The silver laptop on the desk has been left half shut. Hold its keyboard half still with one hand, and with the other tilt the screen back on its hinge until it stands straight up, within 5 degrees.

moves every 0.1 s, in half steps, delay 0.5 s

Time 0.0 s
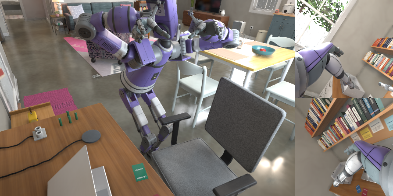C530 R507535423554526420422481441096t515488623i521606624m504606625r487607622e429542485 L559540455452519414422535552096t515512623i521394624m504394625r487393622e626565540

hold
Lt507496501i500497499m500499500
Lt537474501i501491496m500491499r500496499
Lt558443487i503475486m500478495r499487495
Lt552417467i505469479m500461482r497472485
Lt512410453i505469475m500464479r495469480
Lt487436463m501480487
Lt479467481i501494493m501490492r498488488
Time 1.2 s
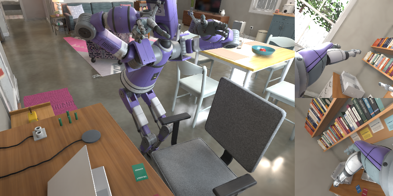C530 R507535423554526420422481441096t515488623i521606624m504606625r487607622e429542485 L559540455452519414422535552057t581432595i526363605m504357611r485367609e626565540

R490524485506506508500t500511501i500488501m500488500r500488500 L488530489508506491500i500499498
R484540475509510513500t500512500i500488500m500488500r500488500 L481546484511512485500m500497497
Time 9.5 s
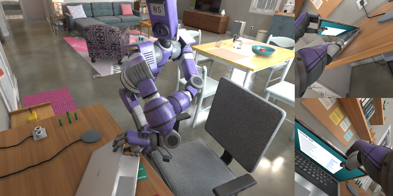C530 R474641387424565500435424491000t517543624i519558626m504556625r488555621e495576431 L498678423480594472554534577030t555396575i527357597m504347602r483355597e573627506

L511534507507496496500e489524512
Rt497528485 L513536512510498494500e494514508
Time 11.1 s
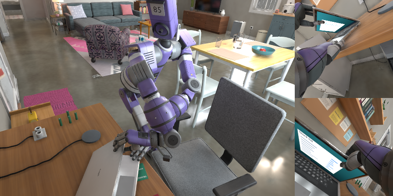C530 R474641387424565500435424491000t516542624i519557626m504556624r488555621e495577431 L499686423482594471552534578036t555396575i527351590m504340594r482350591e570632509

R463468500498500486500t498500498i500505500m500506500r500506500 Li501517517m500519519r500513513
R453464501499500483500t497504497i501505500m500506501r500507500 Li501518517m500520520r500515514
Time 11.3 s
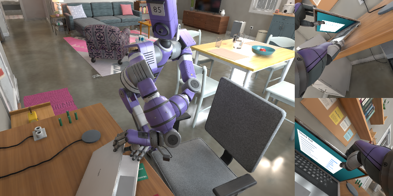C530 R474641387425566500434425491001t517541624i520557626m504556624r488555621e495576431 L499686423481594471552534578035t555396575i526352591m504341595r482351592e570632509

R446462501499502480500i502504500e430448523 Lm500521520r500515515
R442462503497502479500t496517496r499504501e437444528 Li500518517m499521520r499516515
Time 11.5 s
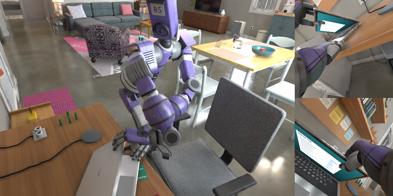C530 R473640388427568500432427491008t518535625i519558626m504557624r488556621e493574431 L499686423481594471552534578034t555396575i526352592m504342596r482351592e570632509

R442466503499500480500t496522496e441446532 Lm499521520r499517516
R439470502499500480500t496527495i501500500e441450535 Li499518517m499521520r499517516
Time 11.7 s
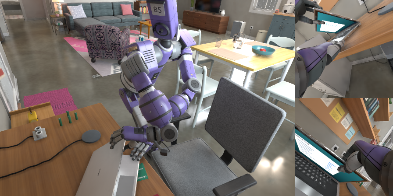C530 R471637388431572499428431491022t518523627i518560626m504559624r488558621e489571431 L499686423481594471552534578034t555396575i527353592m504342596r482352593e570632509

R436472502500502479500t497531494e439458536 Lm498522520r499518516
R434476503500502479500t497534493e432466540 Li499518517m498522521r498518516
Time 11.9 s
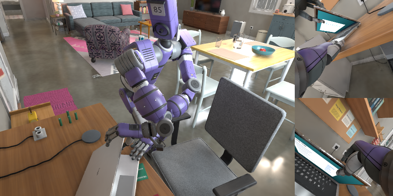C530 R467634388436577499424436491034t517514626i519564626m504563625r488563621e482567433 L499685423481594471553535577033t555396575i528354593m505343597r483353593e570632509

R432480503499502480500t498536492 Li498519517m498523521
R432486503499500480500t499538491 Li498519517m497524521
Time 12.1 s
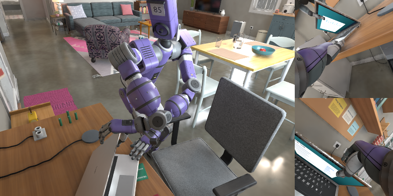C530 R462631388442581498419442492038t517512625i520565626m504564625r488565622e476561435 L499685423481594471553535577032t555396575i528354594m505344598r483354594e570632509

R432490503499500480500t499538490 Li497519517m497524521r497517516
R439496502500500482500t500537489 Li497520517m497525521
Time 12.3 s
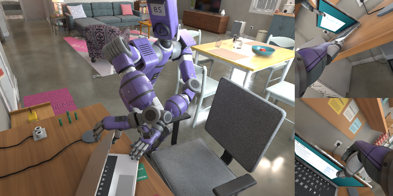C530 R457628388448586498415448492038t516512625i521565626m504564625r487565622e471556439 L499685423480594471553535577032t555396575i528355594m506344599r484354595e570632509

R448498500500500487500t501534489 Li497519517r497515514
R460500500501500492500t501531489 Li497519517m496525521r496515514
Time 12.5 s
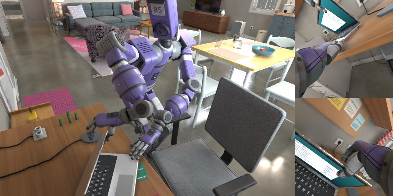C530 R452626389456590498411456493035t515514625i521565626m504564625r487565622e464553442 L498685423480593470554535577031t555396575i528356595m506345599r484355596e570632509

R472500498t502528490
Li496519517
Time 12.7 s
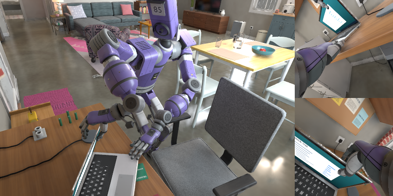C530 R446625389464593497407463493029t514521625i521565626m504565625r487565622e456551446 L498685423480593470554536576031t555396575i528356596m506345600r484355596e570632509

Lr496514513
R486500496t503525491 Lm496525521
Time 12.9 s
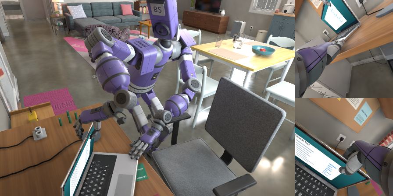C530 R442625390471596497405470493022t513528624i521565626m504565625r487565622e450551450 L498685423480593470554536576030t555396575i528356596m506346601r484355597e570632509

Rt504524491 Li496519516
Rt504523491 Lm496525521r496514513
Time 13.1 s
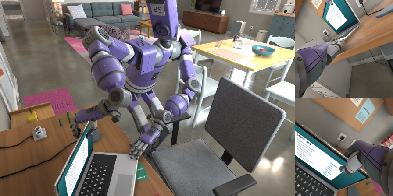C530 R439625390474596497404474493019t513531624i521565626m504565625r487565622e447550453 L498684423480593470554536576030t555396575i528357597m506346601r483356598e570632509

R483500496
R478498495501500507500t505522492 Li496519516
R473500496501502510500 Lm496525520r496513512
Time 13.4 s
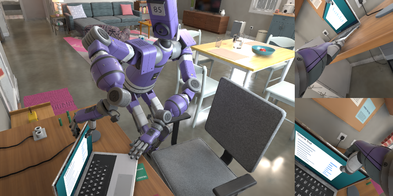C530 R439625390474596497404474493018t512532624i521565626m504565625r487565622e447550453 L498684424480593470554536576030t555396575i528357597m505346601r483356598e570632509

R475500495499502508500t505522492
R479500494500500506500t505521493 Li495518515m495526520r495513512
hold
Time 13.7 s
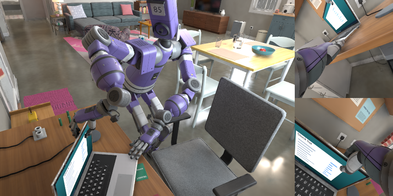C530 R439625390474596497404473493018t513532624i521565626m504565625r487565622e447550453 L498684424480593470555536576030t555396575i528357597m505346602r483356598e570632509

Rt506520493
Lr496512511
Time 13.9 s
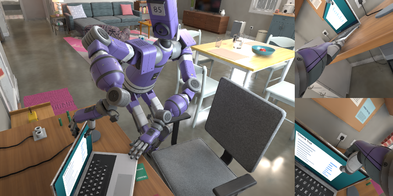C530 R438625390473596497404473492018t513531624i521565626m504565625r487565622e447550453 L498684424480593470555536576030t555396575i527357597m505346602r483356598e570632509

R489502493t506518494i500502500m500502500r500502500
R503496495t506511496i500507500m500507500r500507500 Lm496526521
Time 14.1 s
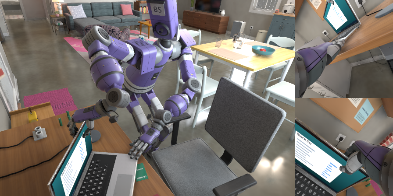C530 R436624391470595497405470493019t513531624i521565626m504565625r487565622e447550453 L497684424480593470555536576030t555396575i527357597m505346602r483356598e570632509

R516490497t506504497i500513500m500513500r500510500 L528546505524490488500
R517474504t504493499i500516500m500515500r501511500 L515510505513494494500i497518515m497526521
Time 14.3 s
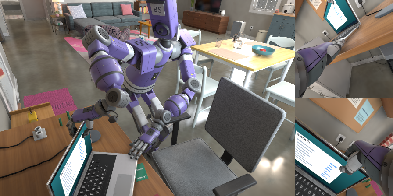C530 R436624391470595497405470492019t513531624i521565626m504565625r487565622e447550453 L497684424480593470555536576030t555396575i526357597m504346602r482356598e570632509

R513460512t501479502i500518500m500517500r500516500 L503470510504500499500r497511510
R515444521500502500500t497468503i500518500m500518500r500519500 L496458532509502498500i499515512r499510508
R522436529500504497500t496469502i500515500m500519500r500522499 L488460557518502493500i500510507m500518512r502499499
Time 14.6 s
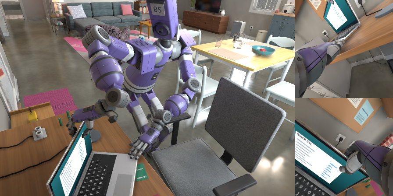C530 R436624391470595497405470493020t514531624i521566626m504565625r487566622e447550453 L497684424480593470555536576030t555396575i526357597m504346601r482356598e570632509

R544452533499510493500t497475500i500514500m500519500r500519499 L484472580522502492500i502491493m501510505r503492493
R571476537498518489500t498482498i500509499r500511499 L483484594521502490500i503484487m502495497r503490492
